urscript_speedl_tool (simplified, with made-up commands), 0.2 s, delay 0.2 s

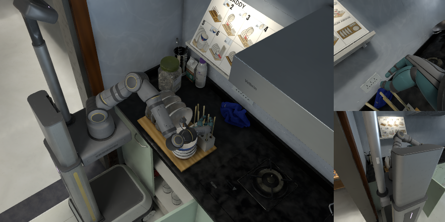R 189 1208 961, 26 18 95, 96 6 -27, 5, tips 13 26 105, 13 52 106, 6 37 62. Base. Camera 2323, 0 77 64, 100 0 0

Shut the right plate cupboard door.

speedl(in_tool([-0.001, 0.004, 0.009, 0.00, 0.00, 0.00]), a=5)
rq_move(237)
set_thumb([0.000, 0.000, 0.000])
set_index([0.000, 0.000, 0.000])
set_middle([0.000, 0.000, 0.000])
set_base([-0.044, -0.010, 0.00])
